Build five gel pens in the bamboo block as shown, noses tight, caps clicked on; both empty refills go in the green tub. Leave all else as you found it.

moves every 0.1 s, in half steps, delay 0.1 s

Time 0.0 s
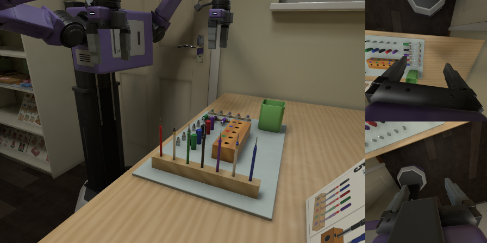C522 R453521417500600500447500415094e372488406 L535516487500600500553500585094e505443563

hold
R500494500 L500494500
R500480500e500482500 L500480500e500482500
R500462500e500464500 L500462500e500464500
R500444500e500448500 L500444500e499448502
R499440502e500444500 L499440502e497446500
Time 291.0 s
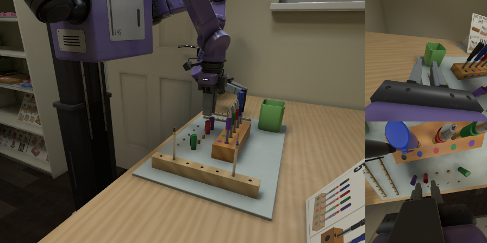C522 R524563428500600500456500410025e477441405 L563555472573521435433500426024e536463526

hold
hold
hold
R500518500
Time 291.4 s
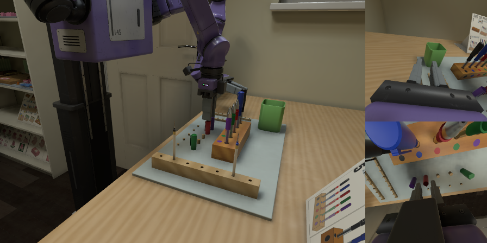C522 R524566428500600500456500410025e478444406 L563555472573520434433500426024e536463525

R500536500
R500548500
R503544500500500500500
R500530500
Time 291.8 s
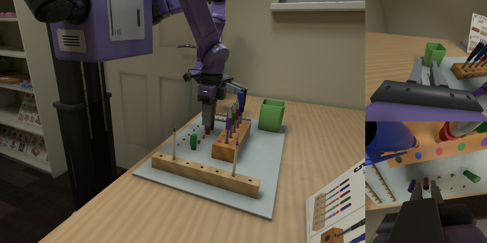C522 R524572428500600500456500410025e481447407 L563555472573521435433500426024e536463525

hold
hold
R498500499500500500475
hold
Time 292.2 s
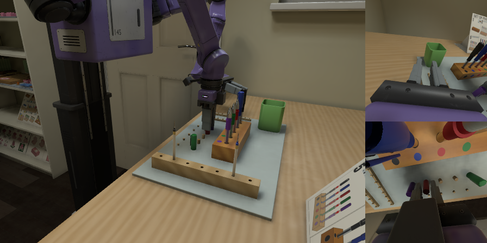C522 R524574428500600500456500410025e482450407 L563555472573520434433500426024e536463525

hold
hold
R500498500
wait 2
R500500500
R500496500e499500492
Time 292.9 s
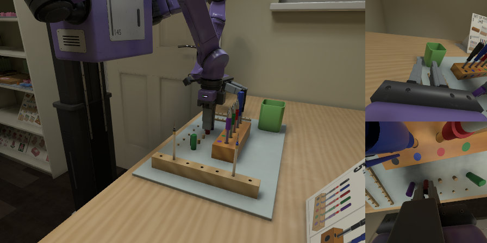C522 R524574428500600500456500410015e482450407 L563555472573520434433500426024e536463525

R500478500
R500452500
R500416500
R498390499
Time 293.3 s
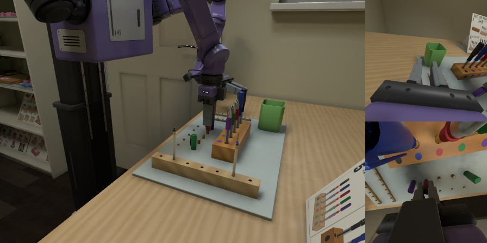C522 R524569428500600500456500410015e481447406 L563555472573521434433500426024e536463526

R502372494
R507370483e443436462
R521382456
R539400432
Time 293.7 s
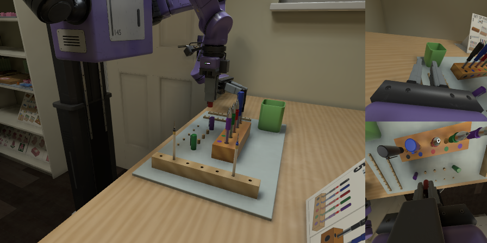C522 R524547427501600500456500410015e471435402 L563555472573520434433500426024e536463526

R559432414
R571460418
R570486437
R558500460
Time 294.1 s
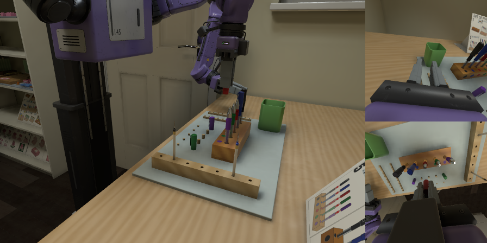C522 R534536413500600501456500410015e467433393 L562555472573520434433500426024e536463525

R534504480
hold
hold
hold
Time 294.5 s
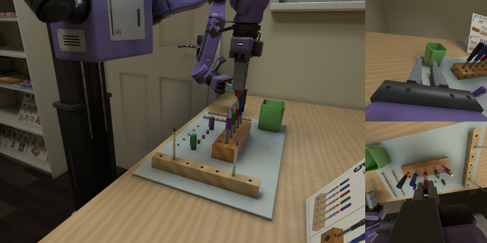C522 R540536409500600500456500410015e471438392 L563555472573521434433500426024e536463525

R500500500
hold
R503504502
R502506504
R500510503
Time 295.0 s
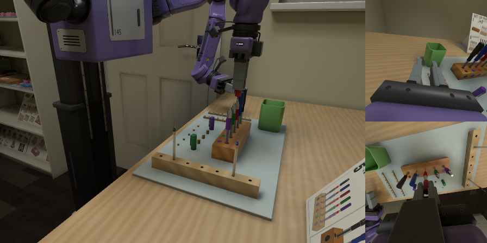C522 R540536409500600500456500410015e471438392 L563555472573521434433500426024e536463525

R499512502
R500514500
R500514500
R500514500
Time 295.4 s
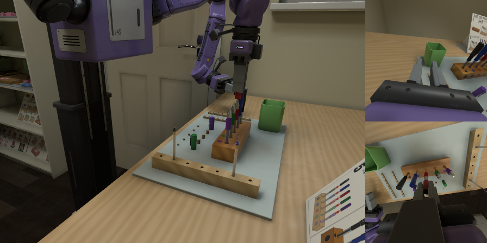C522 R541538410500600500456500410015e472438392 L563555472573520434433500426024e536463525

R497514500
R499514502e505510493
R500514500
R500514500
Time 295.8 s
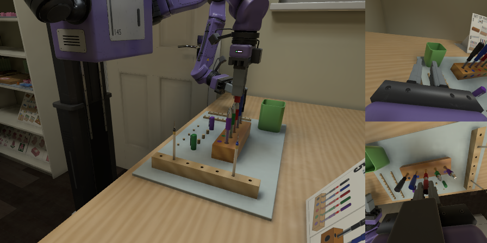C522 R540541410500600500456500410015e473440392 L563555472573520434433500426024e536463525

R500514500
R500514500
R500512500
R500512500
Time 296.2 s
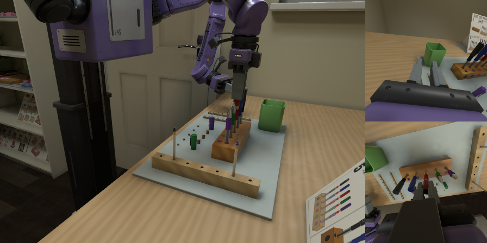C522 R541543410500600500456500410015e474441392 L563555472573521434433500426024e536463525

R498514499
R498514499
R500514500
R500514500
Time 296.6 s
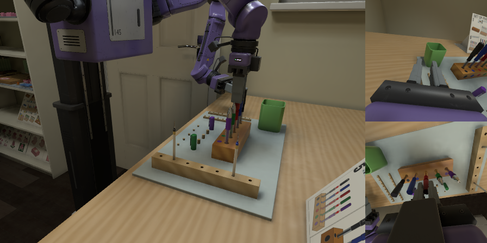C522 R541546409500600500456500410015e474442392 L563555472573520434433500426024e536463525

R500514500
R498516499
R498518499
R500516500
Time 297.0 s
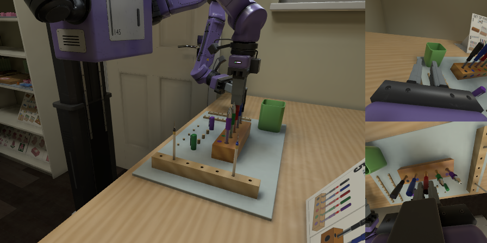C522 R541547410500600500456500410015e475443392 L562555472573520434433500426024e536463525

hold
hold
R500508500
R498502499502500501510
hold
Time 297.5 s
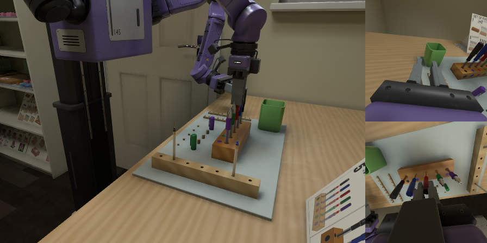C522 R541547410500600500456500410015e475443392 L562555472573520434433500426024e536463525

R497498500500500500500
R484492508
R467490516
R442490515
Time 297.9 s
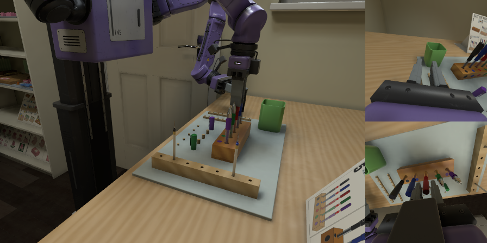C522 R540547410500600500456500410025e475442392 L563555472573521434433500426024e536463525

R421496508
R406508484
R402524462e457468467
R405538447
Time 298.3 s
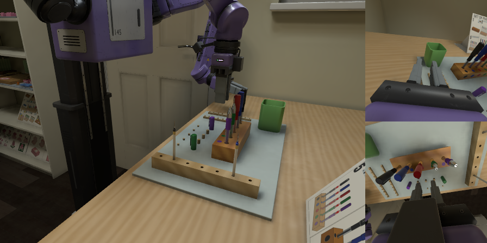C522 R528546411500600500456500410025e469435392 L563555472573520434433500426024e536463526

R413550446
R437566460
R465578477
R486574492
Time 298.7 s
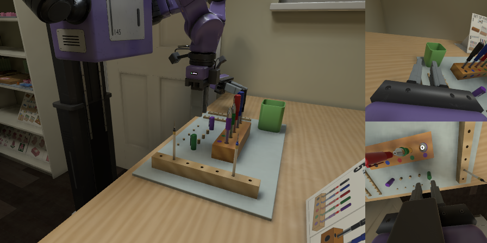C522 R512555402500600500456500410025e464433387 L562555472573520434433500426024e536463525

R497556498
R498530499
hold
hold
